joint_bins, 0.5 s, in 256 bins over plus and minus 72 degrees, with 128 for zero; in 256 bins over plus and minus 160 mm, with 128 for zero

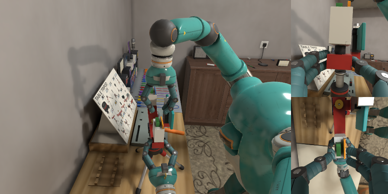R joints 160 20 -108 56 -33 93 51, 447 114 419, 0 -1 -100, -99 -15 0, 25, tips 0 -22 145, 12 20 147, -12 20 147. L joints 95 83 -109 114 54 64 109, 444 121 275, 18 -92 34, -98 -19 0, 35, tips 0 27 145, 12 -26 146, -12 -25 146. Torso joints 419. Base. Camera 453 655 747, 6 -88 -47, -100 -8 1

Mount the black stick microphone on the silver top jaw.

126 166 150 171 113 133 146 58 128 128 128 128 128 128 128 128 128 128 128 128 128 128 128 128 42 128 128 128 128 128 128 128 128 128 128 128 128 128
